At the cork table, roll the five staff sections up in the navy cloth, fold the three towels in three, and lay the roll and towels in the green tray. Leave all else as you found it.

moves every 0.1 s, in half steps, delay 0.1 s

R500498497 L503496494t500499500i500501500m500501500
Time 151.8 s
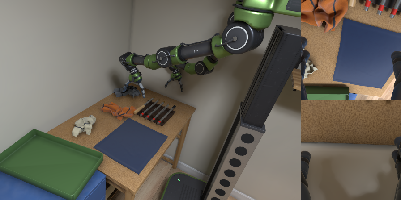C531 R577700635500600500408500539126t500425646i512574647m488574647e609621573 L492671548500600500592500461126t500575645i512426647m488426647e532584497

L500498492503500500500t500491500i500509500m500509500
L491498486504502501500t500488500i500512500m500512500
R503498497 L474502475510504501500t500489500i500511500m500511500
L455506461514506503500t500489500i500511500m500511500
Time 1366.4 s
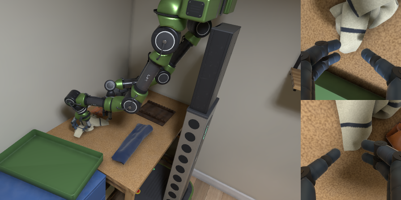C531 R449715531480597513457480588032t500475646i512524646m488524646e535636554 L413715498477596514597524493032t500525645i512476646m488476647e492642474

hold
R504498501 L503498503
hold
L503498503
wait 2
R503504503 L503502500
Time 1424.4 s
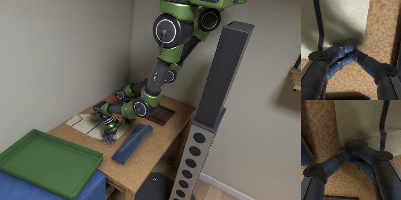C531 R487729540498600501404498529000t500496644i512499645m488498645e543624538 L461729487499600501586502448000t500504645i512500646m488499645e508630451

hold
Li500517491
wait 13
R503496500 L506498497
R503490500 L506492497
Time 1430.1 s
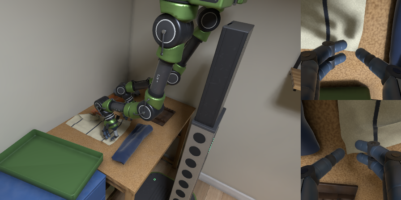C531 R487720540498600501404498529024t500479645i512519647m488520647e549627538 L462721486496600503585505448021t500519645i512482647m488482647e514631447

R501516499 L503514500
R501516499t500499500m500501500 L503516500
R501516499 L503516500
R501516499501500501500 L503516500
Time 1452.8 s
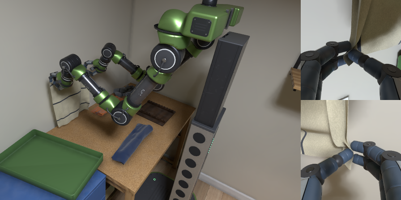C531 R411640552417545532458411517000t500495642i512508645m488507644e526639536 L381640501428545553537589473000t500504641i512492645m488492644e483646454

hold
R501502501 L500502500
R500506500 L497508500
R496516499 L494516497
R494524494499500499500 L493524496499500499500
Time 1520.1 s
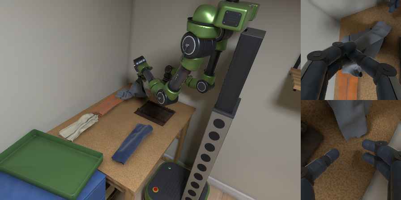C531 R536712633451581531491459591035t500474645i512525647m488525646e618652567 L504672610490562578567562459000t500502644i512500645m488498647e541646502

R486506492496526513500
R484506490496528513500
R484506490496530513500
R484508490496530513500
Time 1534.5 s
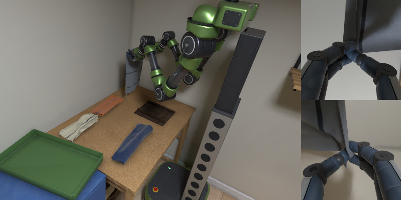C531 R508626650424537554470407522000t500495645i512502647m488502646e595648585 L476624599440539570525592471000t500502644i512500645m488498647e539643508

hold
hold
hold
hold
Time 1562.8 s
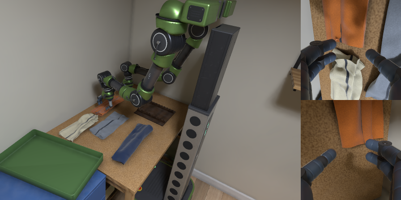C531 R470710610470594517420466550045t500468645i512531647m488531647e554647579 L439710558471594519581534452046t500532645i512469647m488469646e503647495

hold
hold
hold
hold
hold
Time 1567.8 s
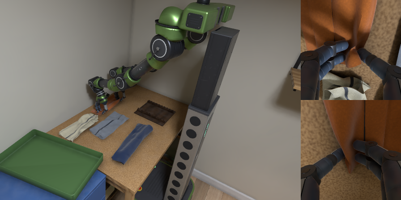C531 R462728614494600504415493552010t500484646i512511647m488512647e523633593 L433728563494600504585507448014t500517646i512488647m488485647e479634517

Ri500495500 L501500499t500494500i500506500m500506500
Ri500494500m500495500 Lt500494500i500506500m500506500
Ri500494500m500494500 L503502497t500496499i500507499m500506499
Ri500493500m500494500 Lt500499499i500508499m500502499
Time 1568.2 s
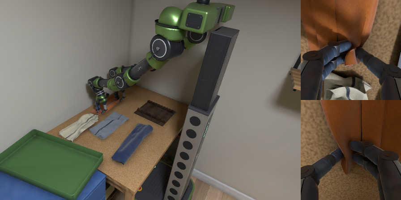C531 R461728615494600504415493552008t500482646i512506647m488508647e521631593 L433728563494600504585507448007t500514647i512492648m488488648e479634517

Rm500493499 Lt500488495i500509496m500510496
Rt500505499i500495498m500495498 L504502496t500479491i500515492m500516493
Rt500515494i500488493m500489494 Lt500473486i500520488m500521490
Rt500523490i500482490m500483491 Li500519490m500519491
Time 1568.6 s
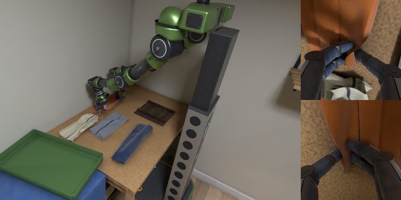C531 R461728615494600504415493552005t500482646i512503648m488504647e521631593 L433728564494600504585507448001t500511645i512495647m488491647e478633518

Rt500524488i500481489m500482490
Ri500482490
Rm500483491
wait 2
R503496497503500503500 L504498496500500503500
R501492499503500506500 L501492496503500506500
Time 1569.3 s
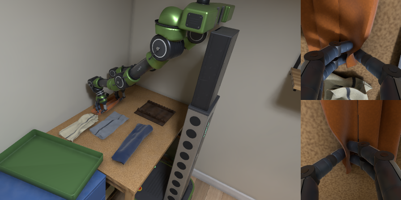C531 R462728615494600504415493552001t500484644i512502647m488503646e521631593 L433728564494600504585507448001t500511645i512495647m488491647e478633518

R501482501507500513500 L499482496506500511500
R500470503510500518500 L497472497510500518500
R503460503514500523500 L497460497514500523500t500478488
R503452500516500527500t500522490 L497452497516500527500
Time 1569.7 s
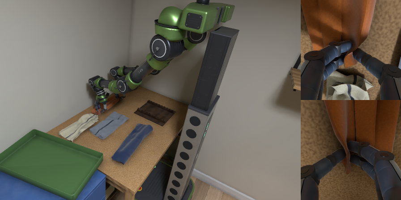C531 R461726615488599507415486552001t500485644i512502647m488503646e529638590 L432726563489599507585513448000t500510645i512494647m488492646e484639513

R504446501517500528500 L497446497517500528500
R504444499519500530500 L500444497519500530500
R504442499519500530500 L503442497519500530500
R506440497519500530500 L504440496517500528500
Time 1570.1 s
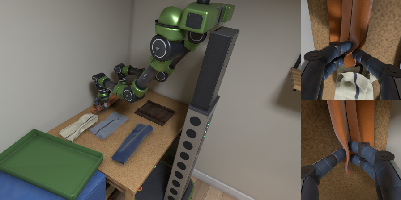C531 R461716616471594518420466549001t500485644i512502647m488503646e545649583 L431716564471594518580534451000t500510645i512494647m488492646e497649502

R507438496517500528500 L504438496517500528500
R510436496517500528500 L506436494517500528500
R511434494517500528500 L506434494516500530500
R513434493517500528500 L508434494516500530500
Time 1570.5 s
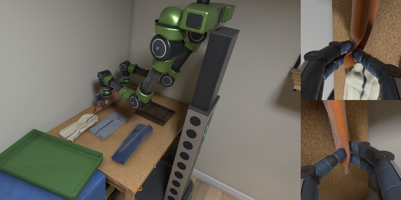C531 R461707615457587526426450545001t500485644i512502647m488503646e554653579 L431707563458587526574550455000t500510645i512494647m488492646e503653496

R513436493517500525500 L508436494516500527500
R513442493514500523500 L510442493514500523500
R511456494511500517500 L507456496511500517500
R507470496507500513500 L506470497507500513500
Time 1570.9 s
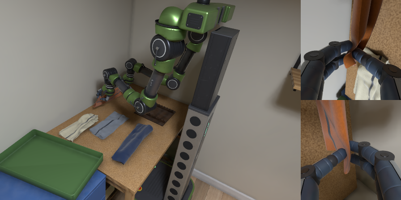C531 R463695614445576534435435540001t500485644i512503647m488503646e563656575 L432696563445576534565565460000t500510644i512494647m488492646e511656489

R504484499 L503484497
L501492499
hold
hold
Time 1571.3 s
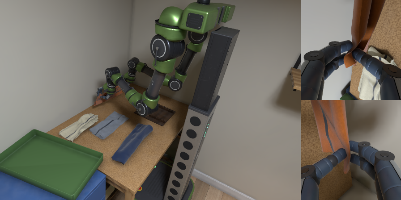C531 R463692614440572536439430538001t500485644i512503647m488503646e566657574 L433692563441572536561569462000t500510644i512494647m488492646e513656487

hold
hold
hold
hold
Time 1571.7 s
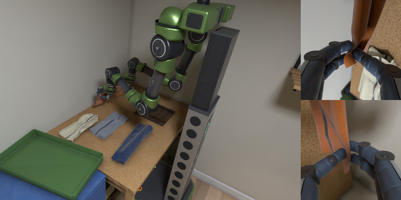C531 R464692614440572536439430538001t500485644i512503647m488503646e566657574 L433692563441572536561569462000t500510644i512494647m488492646e513656487

hold
hold
hold
hold
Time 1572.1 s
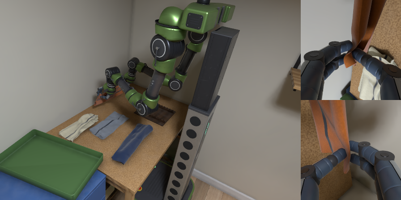C531 R464692614440572536439431538001t500485644i512503647m488503646e566657574 L433692563441572536561569462000t500510644i512494647m488492646e513656487

hold
hold
hold
hold
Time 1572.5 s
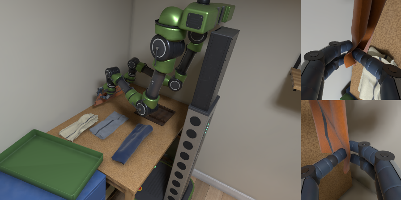C531 R464692614440572536439431538001t500485644i512503647m488503646e566657574 L433692563441572536561569462000t500510644i512494647m488492646e513656487

hold
hold
R503492500501500501500 L503492500501500501500
R503482503503500503500 L504484501503502503500
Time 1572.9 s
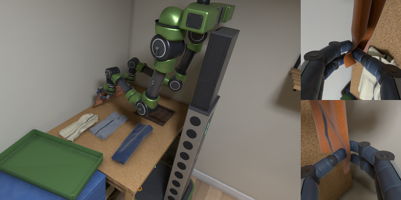C531 R464692614440572536439431538001t500485644i512503647m488503646e566657574 L433692563441572536561569462000t500510644i512494647m488492646e513656487

R504468507504500504500 L507468504503502506500
R506452511506500508500 L509454508506504508500
R507438516506500511500 L511440511507506510500
R507430518507500513500 L513430513509506511500
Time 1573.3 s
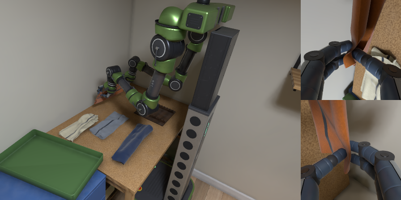C531 R464686615438569538441428536001t500485644i512503647m488503646e567657574 L433686564439569539558572463000t500510644i512494647m488492646e514657487

R507424518509500514500 L513424515509506514500
R507424518509500514500 L513422515509506514500
R507422518509502514500 L513422515510506516500
R507424521509502514500 L511424514509508514500
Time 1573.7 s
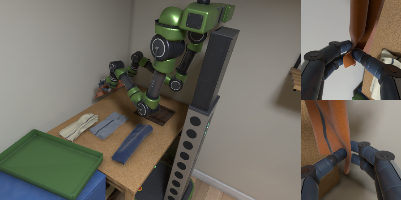C531 R465675618433563540446422533001t500485644i512503647m488503646e568657574 L435675566436563544552577464000t500510644i512494647m488492646e514657487

R507428518510500513500 L511430514510506513500
R507438516509500511500 L510436513509506511500
R506452511506500508500 L509452508506504508500
R503466508504500507500 L507466504503504506500
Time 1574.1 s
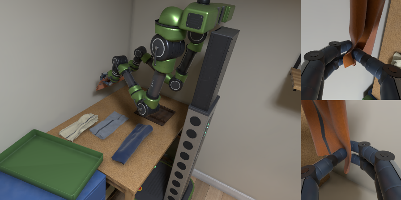C531 R465662622429556543452417529000t500485644i512503647m488503646e568657575 L437663569433556550545583467000t500510644i512494647m488492646e514657488

L504482501
L503492500501500501500
hold
hold
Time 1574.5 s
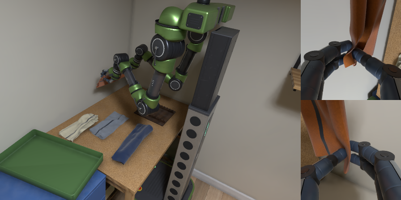C531 R466658623428553544455415528000t500485644i512503647m488503646e567657575 L438658570433553552542585467000t500509644i512494647m488492646e514656488

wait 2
B500501504
B499503512
B499504522
L500498494 B499506530
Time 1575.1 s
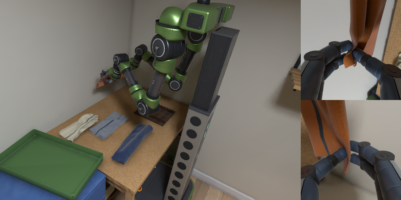C531 R464658621427553543454415527000t500485644i512503647m488503646e566657574 L437658568432553550543585468000t500509644i512494647m488492646e514656487

B498508538
B497510546
B497511554
B497513560
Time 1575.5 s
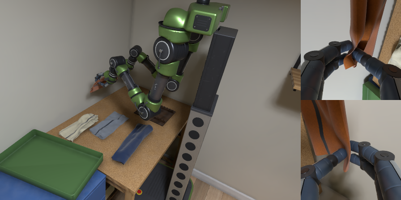C531 R449658603422553533451415521001t500485644i512503647m488503646e556657568 L429658546426553541547585474000t500509644i512494647m488492646e518656474

B496514566
B496515571
B495516576
B495517579
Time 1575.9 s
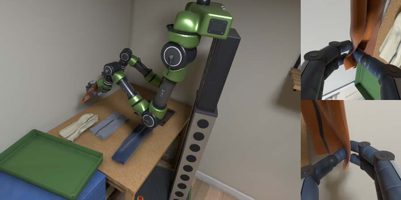C531 R432658570417553517448415511001t500485644i512503647m488503646e543657558 L424658511419553526551585484000t500509644i512494647m488492646e525656458

B495517582
B495517584
B495517584
B495517583
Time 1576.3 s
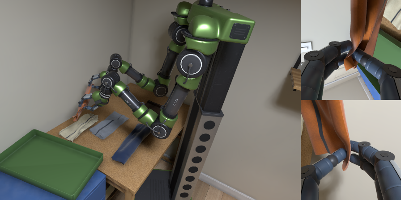C531 R421658533415553499447415499001t500485644i512503647m488503646e533657546 L426658473416553508553585495000t500509644i512494647m488492646e534656444

B495517582
B495517580
B495516577
B495515573
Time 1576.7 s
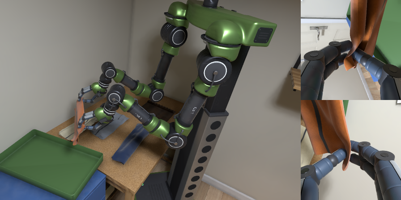C531 R419658489418553478449415487001t500485644i512503647m488503646e524657528 L437658432416553487553585508000t500509644i512494647m488492646e550656430

B496514568
B497513562
B497512555
B497510548
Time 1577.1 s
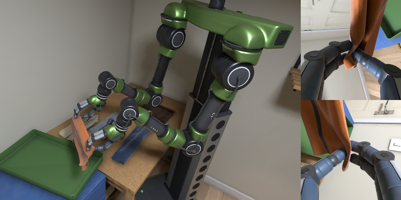C531 R425658452424553462453415476001t500485644i512503647m488503646e520657512 L455658400421553471550585519000t500509644i512494647m488492646e565656421

B498508540
B498507532
B499505524
B499503515
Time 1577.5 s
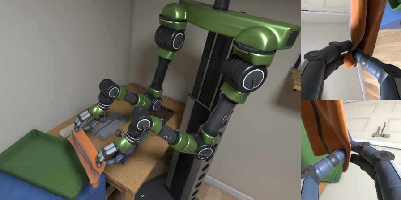C531 R433658430429553453456415471001t500485644i512503647m488503646e520657502 L469658383425553461547585525000t500509644i512494647m488492646e575656418

hold
hold
hold
hold
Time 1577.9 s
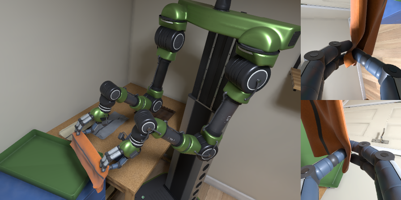C531 R435658426431553451457415470001t500485644i512503647m488503646e520657500 L472658379426553459546585526000t500509644i512494647m488492646e578656417

hold
hold
hold
R501502501 L501502501
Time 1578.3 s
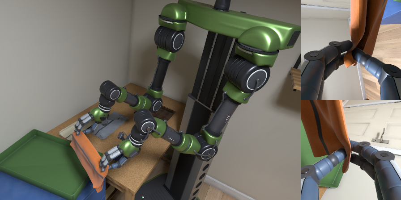C531 R434658426431553451457415470001t500485644i512503647m488503646e520657500 L472658379426553459547585526000t500509644i512494647m488492646e578656417

R501512501e499514499 L501512501e499514499
R501530501e499530499 L501530501e499530499
R501546501e500546500 L503546500e500546500
R503560500e503552503 L503560500e504552501
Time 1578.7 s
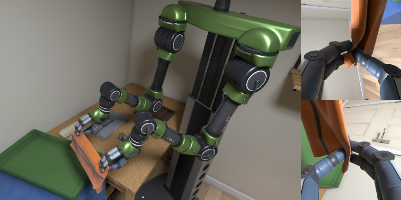C531 R434661426431553451457415470001t500485644i512503647m488503646e520659500 L472661380426553459547585526000t500509644i512494647m488492646e578658417

R503562500e503554503 L503562500e504554501
R501558501e501554501 L501556501e501554501
R503552503e500552500 L501552501e499552499
R501548501e499552499 L501548501e497552500
